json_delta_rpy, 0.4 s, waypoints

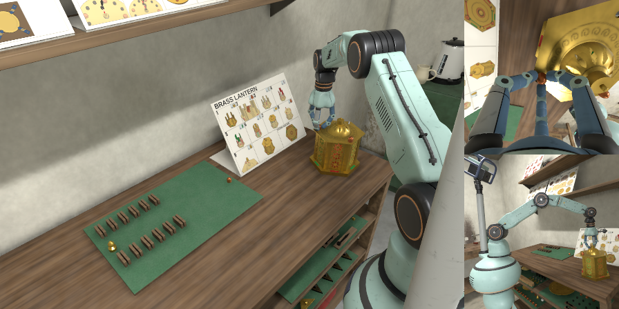R 498 -417 967, 0 -1 -100, -98 20 0, 16, tips 0 -16 147, 14 9 146, -14 8 147. Base. Camera -62 533 1587, 61 -55 -57, -69 -72 -5

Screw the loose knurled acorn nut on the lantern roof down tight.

{"arm": {"position": {"x": -0.8, "y": 0.6, "z": -0.2}, "rotation": {"roll": 0.3, "pitch": 0.2, "yaw": 53.1}, "grip": 0.16, "thumb": {"thumb_x": 0.0, "thumb_y": -4.1, "thumb_z": -0.3}, "index": {"index_x": 3.3, "index_y": 0.9, "index_z": -0.5}, "middle": {"middle_x": -1.3, "middle_y": 1.1, "middle_z": -0.3}}, "base": {"forward": 0.1, "left": -0.1, "turn_left": 0.0}}
